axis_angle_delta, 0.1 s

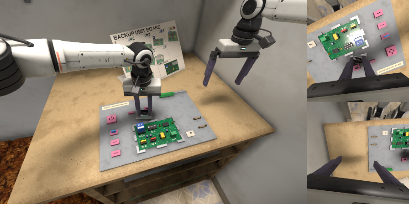R 569 -319 160, 0 0 -100, 0 100 0, 128. L 513 8 56, 0 0 -100, 5 100 0, 33. Base. Head -4 46. Camera 150 -6 495, 69 -5 -72, -7 -100 0

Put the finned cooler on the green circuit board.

right position: 0.0 0.0 0.0
left position: -0.1 -0.2 1.8; rotation: 0.00 0.00 1.00 4.5; gripper: 0.0
base: 0.0 0.0 0.0
